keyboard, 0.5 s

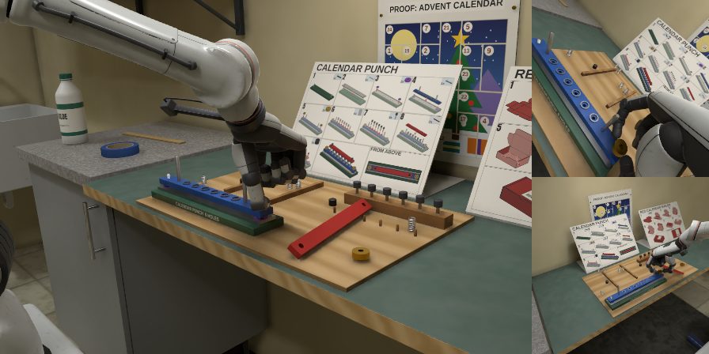R -21 315 899, 2 100 3, 42 -4 91, 6, tips 9 46 154, 41 84 156, 9 63 98, -14 59 88, -31 58 80. Base. Camera 1229, -1 28 96, 100 5 0

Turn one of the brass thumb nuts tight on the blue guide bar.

> x6 thumb 8 4 -2 index -6 -5 -2
